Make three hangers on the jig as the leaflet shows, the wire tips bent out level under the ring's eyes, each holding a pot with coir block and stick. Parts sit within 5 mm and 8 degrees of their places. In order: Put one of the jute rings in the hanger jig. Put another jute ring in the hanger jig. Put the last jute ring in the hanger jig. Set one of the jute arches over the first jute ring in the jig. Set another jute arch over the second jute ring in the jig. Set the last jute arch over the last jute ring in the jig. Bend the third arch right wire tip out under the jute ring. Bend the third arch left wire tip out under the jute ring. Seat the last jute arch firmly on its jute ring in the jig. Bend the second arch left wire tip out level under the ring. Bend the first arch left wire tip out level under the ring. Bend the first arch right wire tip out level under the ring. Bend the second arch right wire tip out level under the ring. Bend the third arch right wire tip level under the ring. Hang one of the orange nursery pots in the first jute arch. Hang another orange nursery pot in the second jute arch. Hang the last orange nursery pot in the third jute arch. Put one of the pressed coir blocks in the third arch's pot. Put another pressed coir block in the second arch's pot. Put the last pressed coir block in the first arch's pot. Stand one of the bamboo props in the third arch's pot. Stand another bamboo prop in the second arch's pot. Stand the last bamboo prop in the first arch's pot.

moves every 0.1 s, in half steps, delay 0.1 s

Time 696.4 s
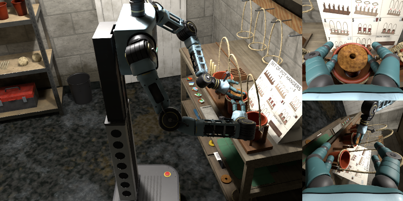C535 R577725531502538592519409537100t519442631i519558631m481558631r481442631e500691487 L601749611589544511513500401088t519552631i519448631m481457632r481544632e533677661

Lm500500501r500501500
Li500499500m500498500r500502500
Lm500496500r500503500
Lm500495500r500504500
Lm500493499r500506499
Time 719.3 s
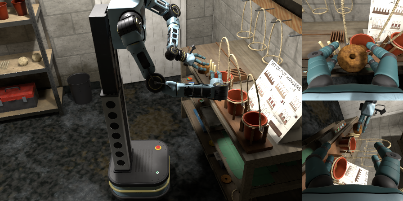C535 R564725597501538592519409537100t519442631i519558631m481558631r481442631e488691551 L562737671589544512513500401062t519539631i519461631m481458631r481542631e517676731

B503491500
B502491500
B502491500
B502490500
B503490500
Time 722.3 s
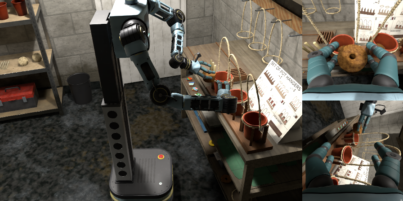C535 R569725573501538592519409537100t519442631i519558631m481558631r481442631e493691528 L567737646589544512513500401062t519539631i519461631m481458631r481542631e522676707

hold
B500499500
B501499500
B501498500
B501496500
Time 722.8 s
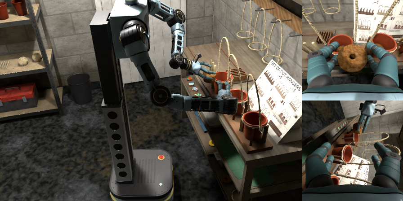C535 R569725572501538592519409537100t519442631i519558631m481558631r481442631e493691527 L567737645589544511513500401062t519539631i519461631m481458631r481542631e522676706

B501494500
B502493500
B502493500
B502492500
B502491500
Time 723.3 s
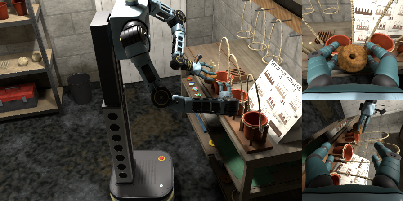C535 R569725569501538592519409537100t519442631i519558631m481558631r481442631e493691524 L568737642589544511513500401062t519539631i519461631m481458631r481542631e522676703

B502490500
B502490500
B503490500
B503491500
B502491500
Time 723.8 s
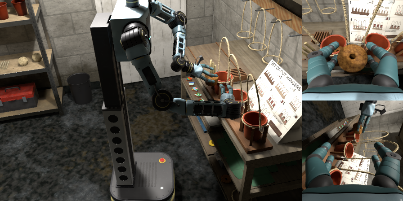C535 R571725563501538592519409537100t519442631i519558631m481558631r481442631e495691518 L569737636589544511513500401062t519539631i519461631m481458631r481542631e524676697

B501492500
B501494500
B502495500
B501496500
hold
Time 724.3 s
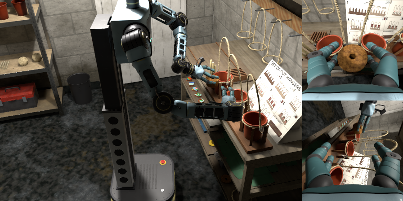C535 R571725559501538592519409537100t519442631i519558631m481558631r481442631e495691514 L570737633589544511513500401062t519539631i519461631m481458631r481542631e524676693

B500499500
hold
B501498500
B501496500
B502494500
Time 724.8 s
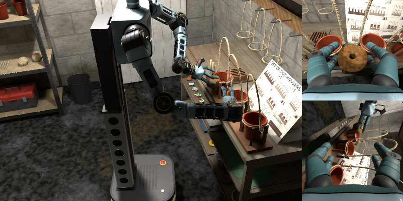C535 R571725559501538592519409537100t519442631i519558631m481558631r481442631e495691514 L570737632589544511513500401062t519539631i519461631m481458631r481542631e524676693

B502493500
B502492500
B502491500
B502490500
B502490500
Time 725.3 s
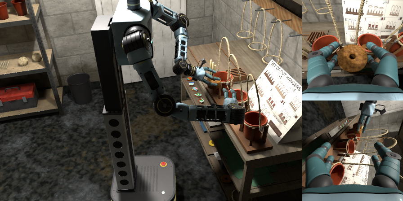C535 R572725555501538592519409537100t519442631i519558631m481558631r481442631e496691510 L571737628589544511513500401062t519539631i519461631m481458631r481542631e525676689

B502491500
B503491500
B503491500
B502491500
B501492500
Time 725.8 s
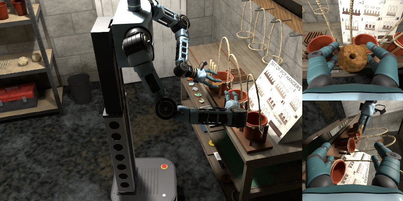C535 R574725550501538592519409537100t519442631i519558631m481558631r481442631e497691504 L572737623589544511513500401062t519539631i519461631m481458631r481542631e527676684

B501494500
B502495500
B501496500
hold
hold
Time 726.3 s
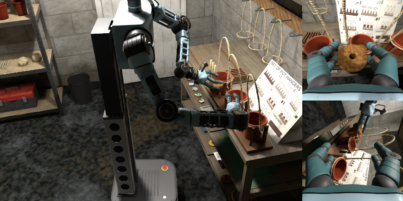C535 R574726546501538592519409537100t519442631i519558631m481558631r481442631e498691501 L573737619589544512513500401062t519539631i519461631m481458631r481542631e527676680

B501500500
B501499500
B501497500
B501496500
B501496500
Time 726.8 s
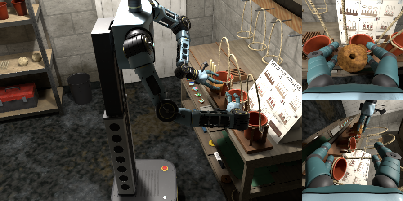C535 R574725546501538592519409537100t519442631i519558631m481558631r481442631e498691500 L573737619589544511513500401062t519539631i519461631m481458631r481542631e527676679

B501495500
B501494500
B501493500
B502493500
B502492500
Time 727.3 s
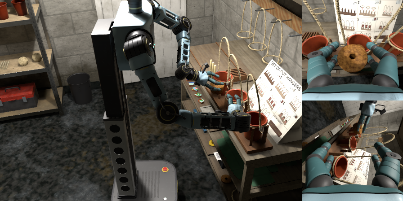C535 R575725543501538592519409537100t519442631i519558631m481558631r481442631e499691497 L573737616589544511513500401062t519539631i519461631m481458631r481542631e528676676

B502491500
B503490500
B503489500
B503489499
B503488499
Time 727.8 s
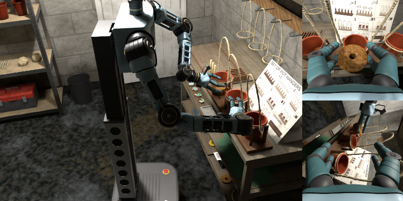C535 R576725537501538592519409537100t519442631i519558631m481558631r481442631e500691492 L575737610589544511513500401062t519539631i519461631m481458631r481542631e529676671

B503487500
B503487501
B503487500
B503486500
B504485500
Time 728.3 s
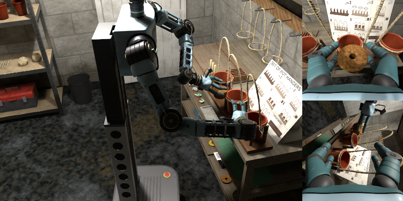C535 R577725529501538592519409537100t519442631i519558631m481558631r481442631e501691483 L576737602589544511513500401062t519539631i519461631m481458631r481542631e531676663

B504485500
B504485500
B504484500
B504484500
B504484500
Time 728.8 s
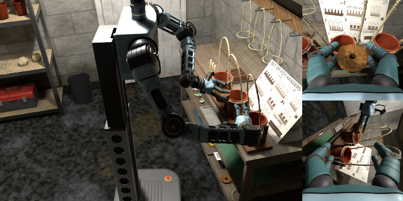C535 R579725522501538592519409537100t519442631i519558631m481558631r481442631e503691476 L578737595589544511513500401062t519539631i519461631m481458631r481542631e532676656

B504483500
B504483500
B504483500
B504483500
B504483500
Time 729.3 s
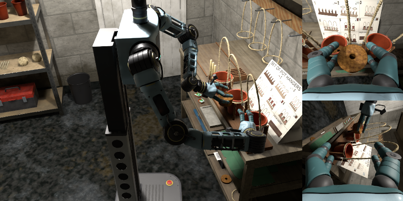C535 R581725511501538592519409537100t519442631i519558631m481558631r481442631e505691465 L580737584589544511513500401062t519539631i519461631m481458631r481542631e534676644

B504483499
B504483499
B504484500
B504484501
B504484500
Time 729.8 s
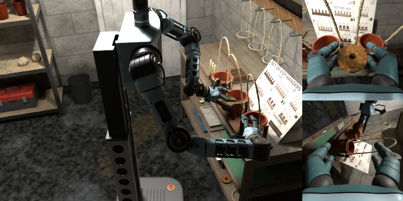C535 R583725503501538592519409537100t519442631i519558631m481558631r481442631e507691458 L581737576589544511512500401062t519539631i519461631m481458631r481542631e536676637

B504484500
B504484500
B504484500
B504485500
B504486500
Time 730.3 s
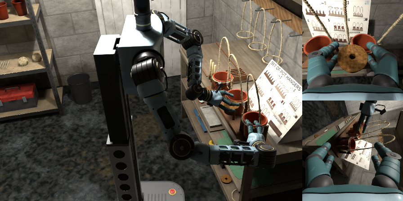C535 R585725494501538592519409537100t519442631i519558631m481558631r481442631e508691449 L583737567589544511512500401062t519539631i519461631m481458631r481542631e538676628

B504486500
B503486500
B503487500
B503487500
B503488500
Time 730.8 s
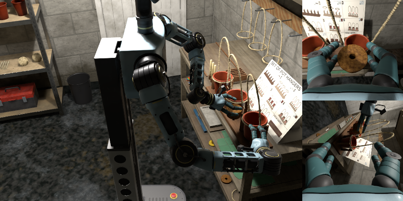C535 R586726486501538592519409537100t519442631i519558631m481558631r481442631e510691441 L585737559589544511512500401062t519539631i519461631m481458631r481542631e539676620

B503489500
B503490500
B502490500
B502491500
B502491500
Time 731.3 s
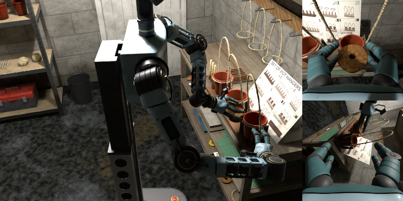C535 R588726480501538592519409537100t519442631i519558631m481558631r481442631e512691434 L586737553589544511512500401062t519539631i519461631m481458631r481542631e541676613

B502492500
B502493500
B502494500
B501495500
B501496500
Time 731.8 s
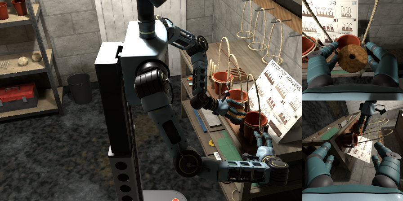C535 R589726476501538592519409537100t519442631i519558631m481558631r481442631e512691431 L587737549589544511512500401062t519539631i519461631m481458631r481542631e542676610

B501497500
B500498500
B500499500
hold
hold
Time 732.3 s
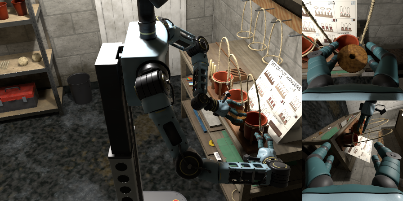C535 R589725474501538592519409537100t519442631i519558631m481558631r481442631e513691429 L587737547589544511512500401062t519539631i519461631m481458631r481542631e542676608

L518502515
L538504529
L558506540
L569506543
L577506540
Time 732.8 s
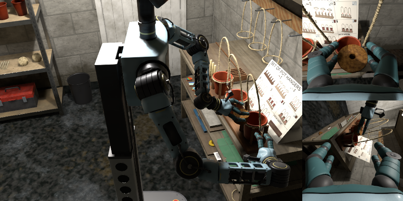C535 R589725474501538592519409537100t519442631i519558631m481558631r481442631e513691429 L592738551589544511512500401062t519539631i519461631m481458631r481542631e542675610

L578506533
L575510525
L567514519
L547528512
L525538506
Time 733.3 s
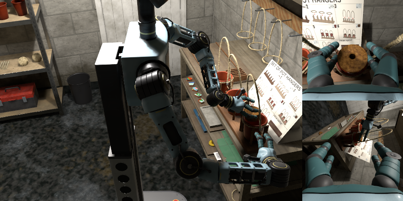C535 R589725474501538592519409537100t519442631i519558631m481558631r481442631e513691429 L610740557589544512513500401062t519539631i519461631m481458631r481542631e544672611

L508544502
L501544502
L498530501
hold
L497506502
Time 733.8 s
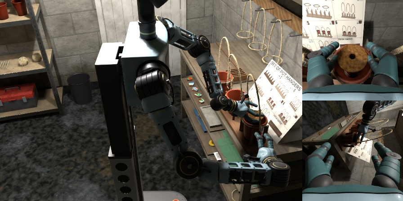C535 R589725474501538592519409537100t519442631i519558631m481558631r481442631e512691429 L612748558589544511513500401062t519539631i519461631m481458631r481542631e543675607

hold
hold
hold
Lt500513500i500487500m500533496r500467496
Lt500514501i500486500m500530498r500470498
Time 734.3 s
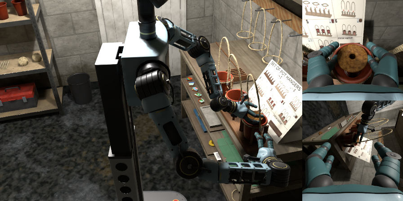C535 R589725474501538592519409537100t519442631i519558631m481558631r481442631e513691429 L612749558589544511512500401067t519542631i519459632m481458631r481542631e543676607

Lt500511500m500528498r500472498
Lm500526498r500474498
Lm500525498r500476498
Lm500523499r500478499
Lm500521499r500480499
Lm500519499r500482499
Lm500517499r500484499
Lm500515499r500486500
Lm500513499r500488500
Lm500511499r500490500
Lm500509500r500491500
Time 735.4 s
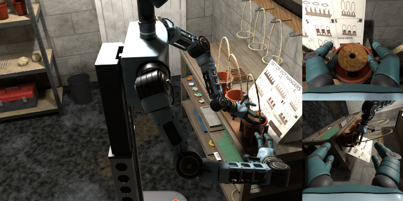C535 R589725474501538592519409537100t519442631i519558631m481558631r481442631e513691429 L612749558589544511512500401089t519553631i519448631m481457633r481543633e543676607

Lm500507500r500493500
Lm500505500r500495500
Lm500503499r500497499
Lm500501499r500498499
Lm500500499r500500499
Lm500499500r500502500
Lm500497500r500503500
Lm500496500r500504500
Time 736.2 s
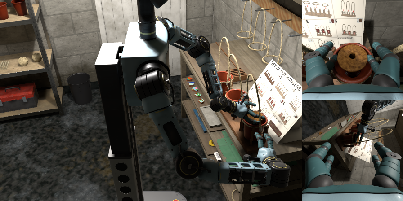C535 R589725474501538592519409537100t519442631i519558631m481558631r481442631e513691429 L612749558589544511512500401089t519553631i519448631m481455632r481546632e543676607

Lm500494499r500506499
Lm500494499r500506499
L493494500
L479482496
L464472494
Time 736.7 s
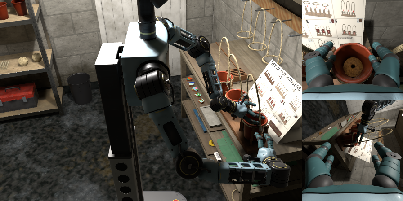C535 R589725474501538592519409537100t519442631i519558631m481558631r481442631e513691429 L612749558589544511512500401089t519553631i519448631m481448631r481552631e543676607

L451466492
L438466490
L425464486
L417466486
L416466484
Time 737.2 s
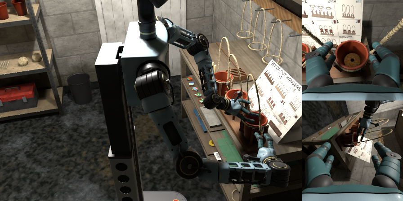C535 R589725474501538592519409537100t519442631i519558631m481558631r481442631e513691429 L602743556589544511512500401089t519553631i519447631m481447631r481552631e542674611

L426470485
L437474488
L455482491
L472490496
hold
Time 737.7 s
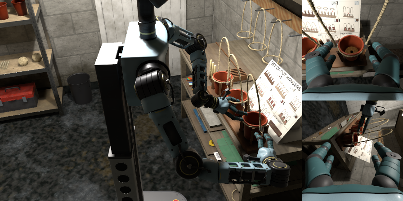C535 R589725474501538592519409537100t519442631i519558631m481558631r481442631e513691429 L588737553589544511512500401089t519553631i519447631m481447631r481552631e540675613

hold
hold
hold
B499502500
B497511500
B495523500
